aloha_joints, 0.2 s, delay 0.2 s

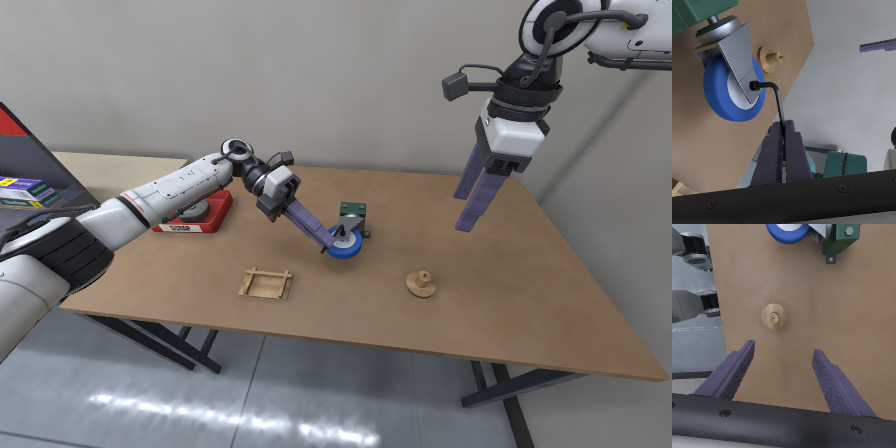R joints 125 43 -116 97 -65 87 155, 461 -235 239, 0 0 -100, 95 -31 0, 80. L joints 70 25 -71 61 -49 90 0, 456 16 149, -49 -73 -47, -25 -40 88, 5. Torso joints 390. Base. Head 0 46. Camera 148 -1 520, 70 0 -72, 0 -100 0
[1.215, 0.438, -1.245, 1.070, -0.851, 1.573, 0.006, 0.04, 2.188, 0.758, -2.027, 1.699, -1.137, 1.522, 2.713, 0.63, 0.390, 0.000, 0.000, 0.000, -0.001, 0.804]

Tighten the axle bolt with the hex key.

[1.228, 0.414, -1.253, 0.994, -0.872, 1.609, -0.041, 0.00, 2.183, 0.749, -2.026, 1.685, -1.135, 1.524, 2.708, 0.63, 0.390, 0.000, 0.000, 0.000, 0.000, 0.804]
